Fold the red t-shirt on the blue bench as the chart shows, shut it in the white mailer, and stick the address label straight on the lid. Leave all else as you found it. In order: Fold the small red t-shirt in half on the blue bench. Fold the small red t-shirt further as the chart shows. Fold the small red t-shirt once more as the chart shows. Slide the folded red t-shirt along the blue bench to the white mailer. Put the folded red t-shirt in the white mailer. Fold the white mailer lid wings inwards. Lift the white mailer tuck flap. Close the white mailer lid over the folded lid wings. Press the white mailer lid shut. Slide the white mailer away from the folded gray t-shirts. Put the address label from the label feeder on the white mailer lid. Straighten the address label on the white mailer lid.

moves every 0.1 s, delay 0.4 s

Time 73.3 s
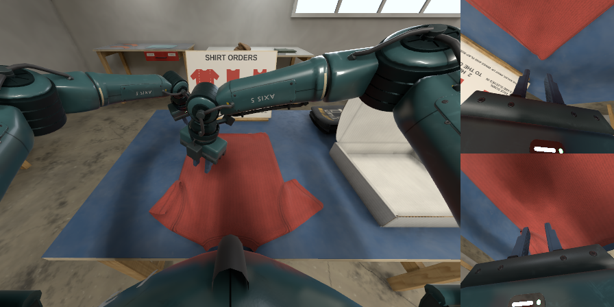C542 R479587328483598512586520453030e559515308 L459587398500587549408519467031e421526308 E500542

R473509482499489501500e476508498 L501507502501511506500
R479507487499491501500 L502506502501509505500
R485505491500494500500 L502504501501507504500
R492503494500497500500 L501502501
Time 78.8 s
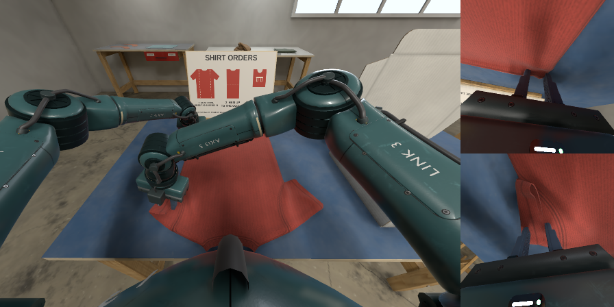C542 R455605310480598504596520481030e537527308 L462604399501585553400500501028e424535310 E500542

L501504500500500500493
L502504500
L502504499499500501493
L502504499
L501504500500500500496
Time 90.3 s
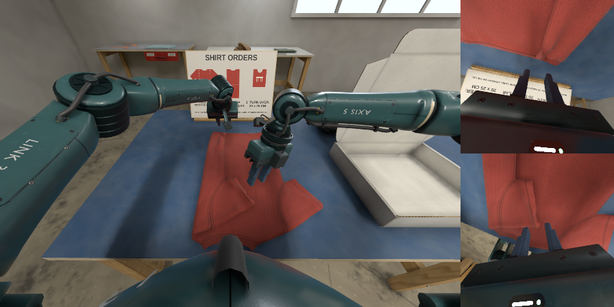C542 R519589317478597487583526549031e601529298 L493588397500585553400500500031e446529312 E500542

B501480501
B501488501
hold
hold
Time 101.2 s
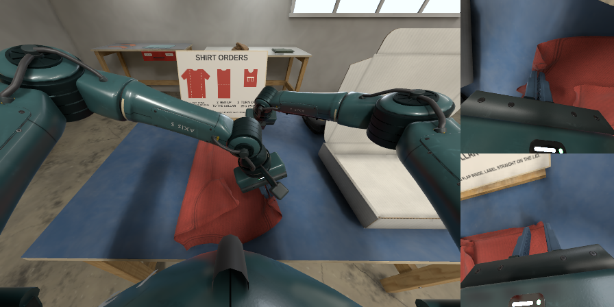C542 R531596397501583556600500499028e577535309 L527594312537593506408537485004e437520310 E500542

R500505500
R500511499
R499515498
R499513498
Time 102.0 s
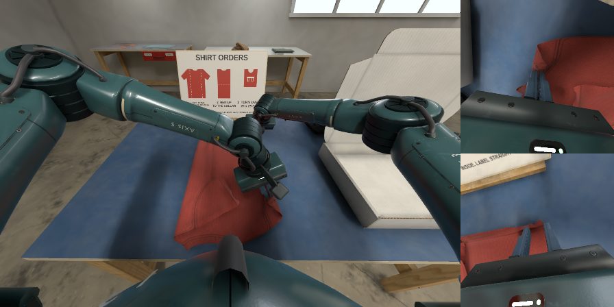C542 R531602397501583556600500499028e576538310 L527594312537593506408537485004e437520310 E500542

hold
R500501500
R500503500
R500504500
R500503500
R500503500
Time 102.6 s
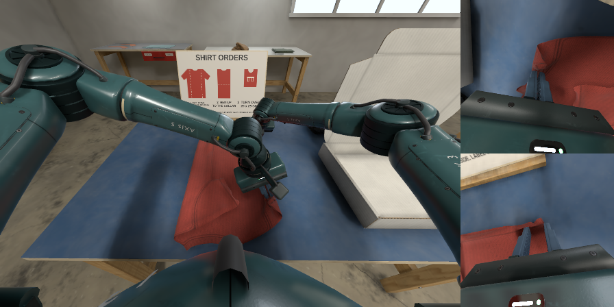C542 R530604397501583556600500499028e576539310 L527594312537593506408537485004e437520310 E500542

R500503500
R500504500
R500504500499500500495
R499504499
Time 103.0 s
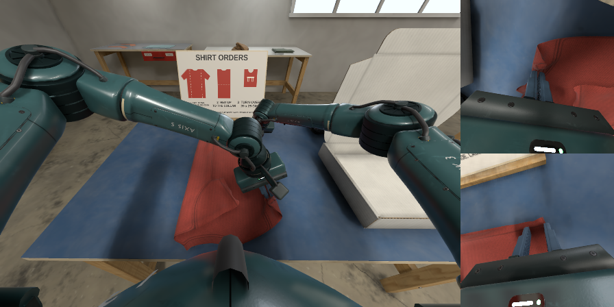C542 R530605397501583556600500499028e576540310 L527594312537593506408537485004e437520310 E500542

R498504500500500500492
R498503500
R499504500499500500494
R498504500
R498504499499500500495
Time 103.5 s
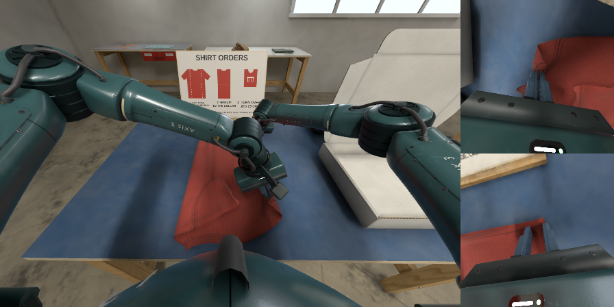C542 R530606397501583556600500499023e575540310 L527594312537593506408537485004e437520310 E500542

R497504499
R497504500500500499497
hold
hold
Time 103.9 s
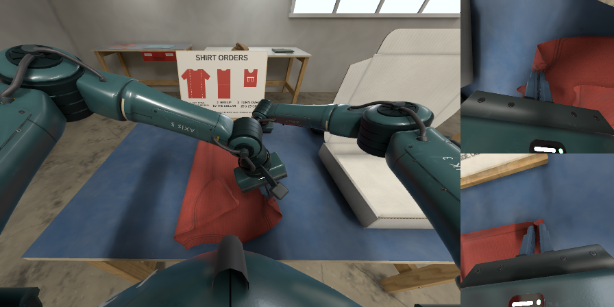C542 R529605397500583556600500499011e575540310 L527594312537593506408537485004e437520310 E500542

R500503500
hold
hold
R500501499 L500496501500501500500
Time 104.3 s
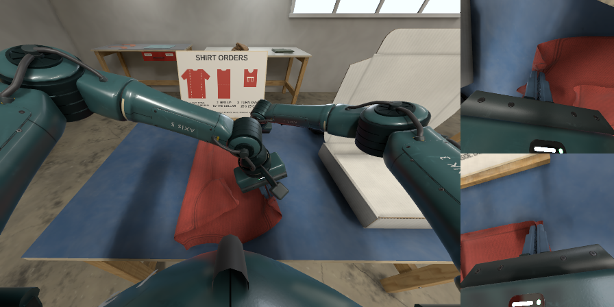C542 R528605397501582557600500499003e574540310 L527594312537593506408537485004e437520310 E500542

R499498499499500501500 L499492501501502500500
R497494500 L498488501501503500500
R496490500 L497486500500505500500e495492497
R493487500 L494483501500506500500e491493497
R491486500 L492482501500507500500e488495497
R489487500 L489484500500507500500e486498497
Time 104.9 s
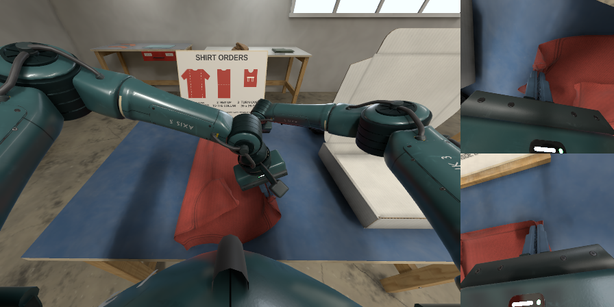C542 R528605397500583556600500499003e574540310 L527592313537593506408537487004e436519309 E500542

R489490500 L487487500500508500500
R488492500 L485489500500509501500
R487493500 L483492500500509502500
R487494500 L482493500500509501500
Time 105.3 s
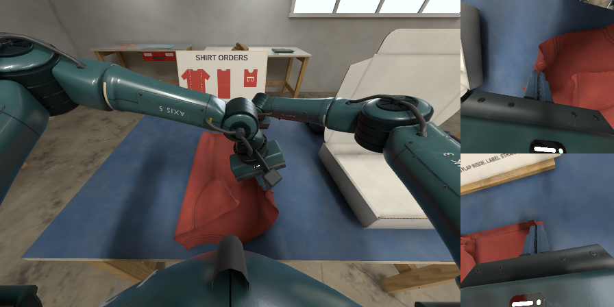C542 R525600397500583556600500499003e573537310 L524585313537593502407537495004e433517308 E500542

R488495500 L480494501500509501500
R488496500 L479496501500509502500
R489498500 L480498500500508502500
R490500500 L481501500500507501500
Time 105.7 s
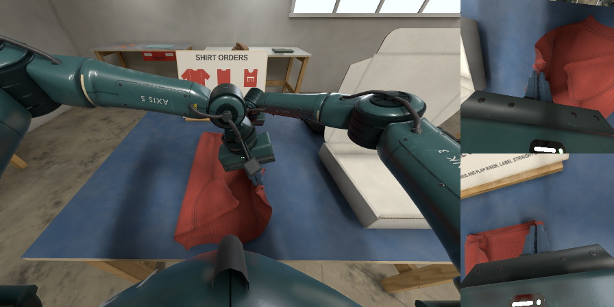C542 R519596397500583556600500499003e569536311 L518580313536593498407536507004e426517307 E500542

R491501500 L480503500500506501500
R491502500 L480505501500506501500e484501494
R491503500 L480506500500506502500e485501494
R492504501 L480508500500506502500
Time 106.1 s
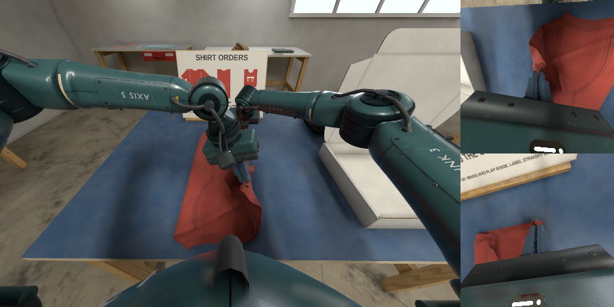C542 R514595397500583556600500499003e565535312 L509579313533594494408534519004e418519305 E500542

R492504500 L481509500500506501500
R493504500 L482509501501506501500
R494504500 L483510500501505501500
R494504500 L484510500500505502500
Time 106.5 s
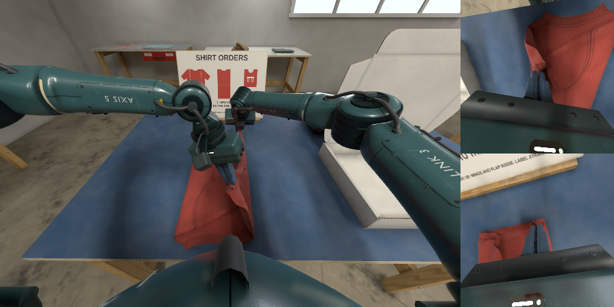C542 R511596397500583556600500499003e561536312 L500581313531595491409532527004e412520303 E500542

R494504500 L485511501500505502500
R495504500 L487513501501504501500
R494505500 L488514500501504501500
R495505500 L488515500501504502500
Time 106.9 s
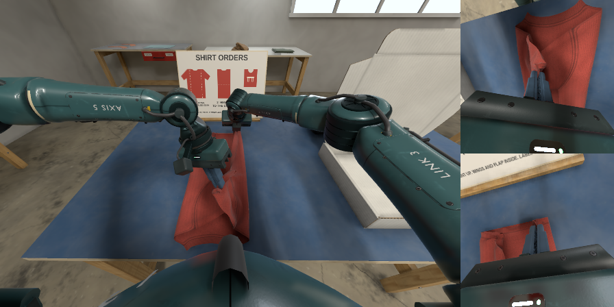C542 R508597397500583556600500499003e558538312 L492585313529595489411531535004e406523301 E500542

R496506500 L489517500501504502500
R496506500 L490517500501504501500
R496505500 L492516501501504501500e497504499
R497504500 L494513501
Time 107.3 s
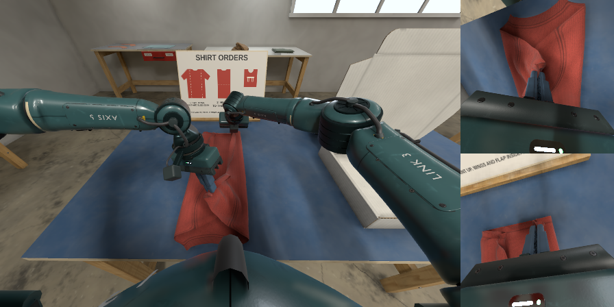C542 R505599397500583556600500499003e555539312 L487591313526596488413529541004e402527299 E500542

R498503500 L496509501500502501500
L497506500
hold
hold
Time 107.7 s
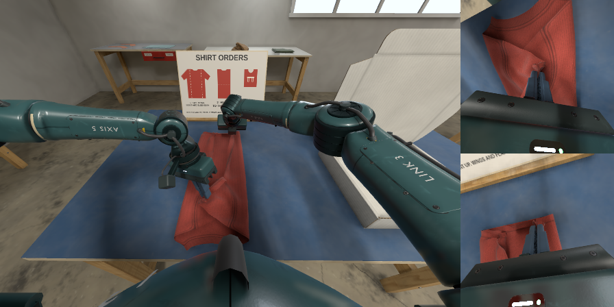C542 R504602397500583556600500499003e553541312 L483598313524596488415526546003e400530299 E500542

hold
hold
R503501501 L502503500
R505501501500500500510 L503506500500500500510
R504502500500500500505 L502505500500499500504
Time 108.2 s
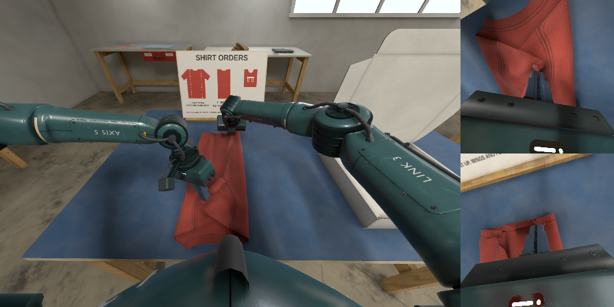C542 R503602397500583556600500499003e552541312 L482600313523597487415526547003e400531299 E500542

R502501500500500500506 L500502500500499500505
R499500500 L499501500
R497500500500500500511 L498500501500500500516
R495500500 L497499502
R495500500500500499508 L496498502500500500508
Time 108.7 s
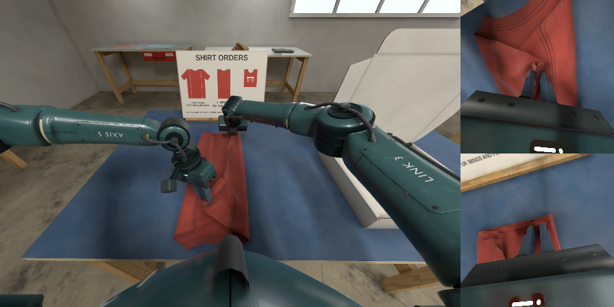C542 R505603397500583556600500499012e554541312 L483602313523597488415526546011e401531299 E500542

R495500500 L495498503
R494499500 L494498503
R491497500 L492496504
R490494500 L490493506501500500505
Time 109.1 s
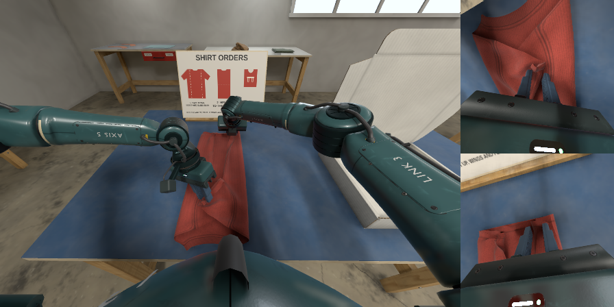C542 R504603397500583556600500499022e553541312 L482602314523597488415526546022e400531299 E500542

R494490500 L493490505
R498487499 L497487502500500500504
R502484498 L499484500
R502482498 L500483500500500500504
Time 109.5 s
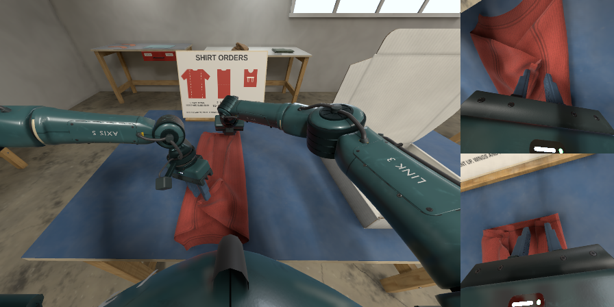C542 R501602397501583556600500499030e549542311 L479600315523597488415526546030e398531298 E500542

R502483497 L500484500
R503485497 L500487500500500501507e501491499
R503489497499499500500 L500492499498498502500e504492501
R502493497 L500497499497496503508
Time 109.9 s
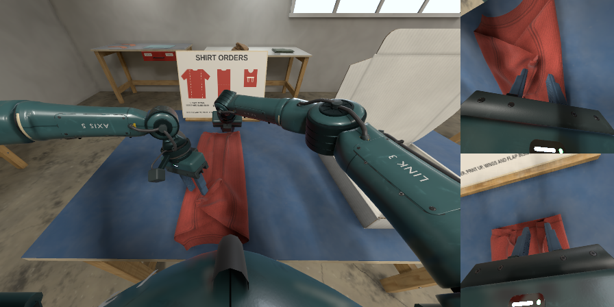C542 R499597397501583556600500499030e549539311 L477595316523597488415526546039e396529296 E500542

R502496497498498500500 L500500497496495505500
R503497496498497500503 L501501495496493506509
R504497496498496500500 L503501494496493506500
R503497497498496500500 L504500493495493506508
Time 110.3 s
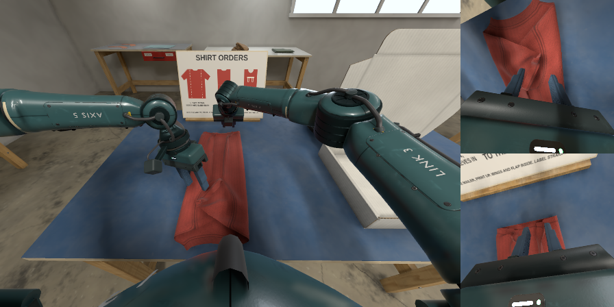C542 R500590396501583556600500499030e552535312 L477589316522597488414525545050e397526296 E500542

R504497497498496500500 L505500491495493505500
R505497497498496500500 L505500489496493505509
R505497496498497500500 L506501487496493506500
R505498496499497500500 L508501487495492506509
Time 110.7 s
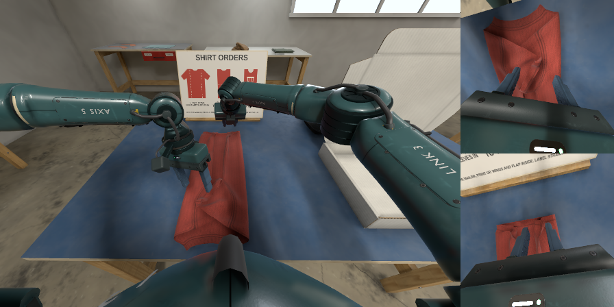C542 R502589394498585553600500504033e555533312 L478589314516597484409520535067e400524298 E500542

R505499496499496500500 L509501486495492506500
R506499497498496500500 L509501484495493506508
R506499496498497499500 L509501483495493506500
R506499496498497499500 L510501483495493506507e515494506
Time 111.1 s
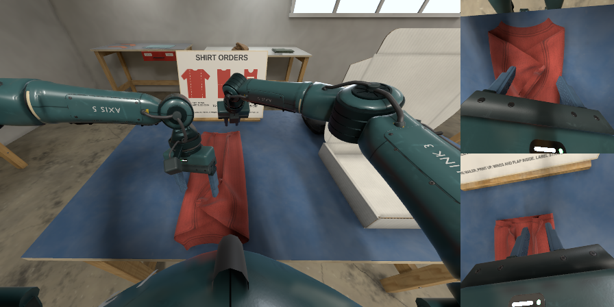C542 R504587393496586551600500509033e559532312 L480589310510597479404515524083e405523300 E500542

R506499496498497500500 L510501483496494505500e515494505
R505500497498497500500 L510501484497494504503e513495504
R504500498499498500500 L508501487497495503500
R504500498499498500500 L506501490497497503500
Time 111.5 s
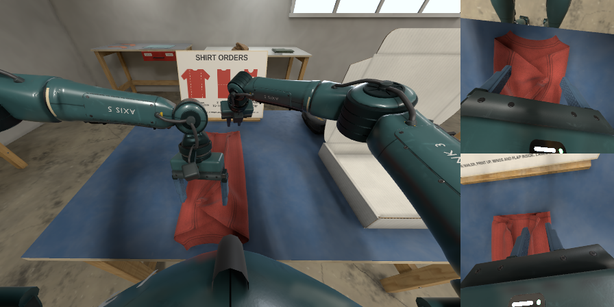C542 R506587391493587549599500514033e562532311 L484590303504596472401507512100e411521303 E500542

hold
hold
hold
L500500500500499500500
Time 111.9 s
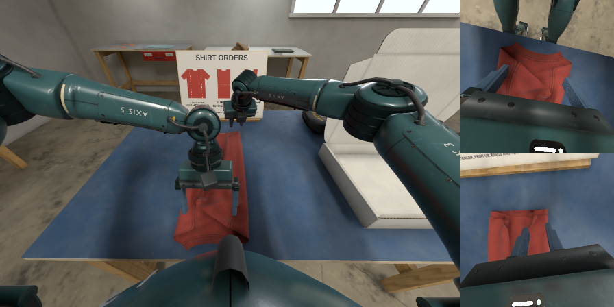C542 R508587390492588546598500518033e565532311 L488590297500595467400501503110e417519305 E500542

hold
L500502500
L499505500
L499508500
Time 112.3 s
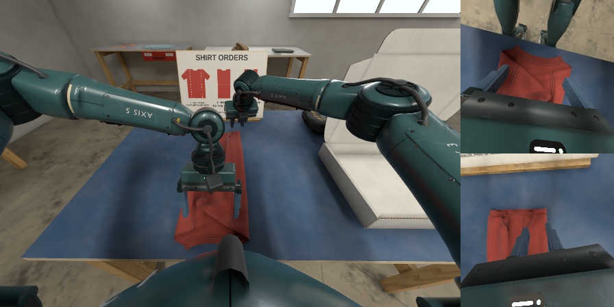C542 R509587389491589545598500520033e566532311 L489591295499594466400499502110e418519305 E500542

L499510500500500499500
L499513500
L499515500
L500514501
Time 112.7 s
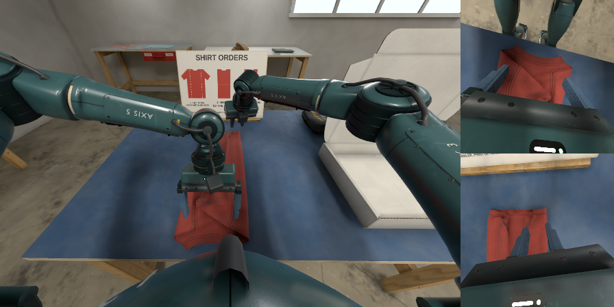C542 R509587389491589545598500520033e566532311 L489592295499594466400499501110e418520306 E500542

L500513500
L500512500
L500509500
L500506500
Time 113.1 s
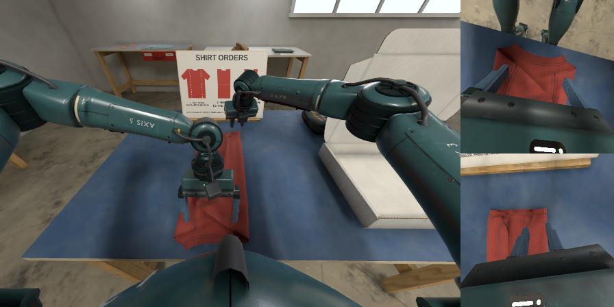C542 R509587389491589545598500520033e566532311 L488597295500594466400500501110e418523306 E500542

hold
hold
hold
hold
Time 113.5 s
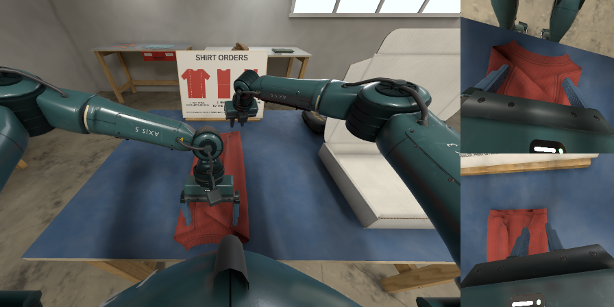C542 R509587389491589545598500520033e566532311 L488602296500594466400500501110e419526307 E500542

L500501500
hold
L500502500
hold
L500501500
L500501500
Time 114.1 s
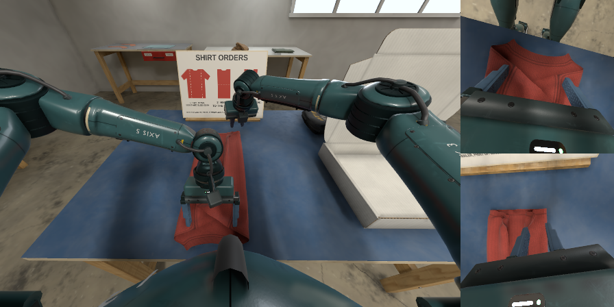C542 R509587389491589545598500520033e566532311 L488603295500594466400500501110e419526307 E500542

L500502500
L500502499
L500502496
L500501493
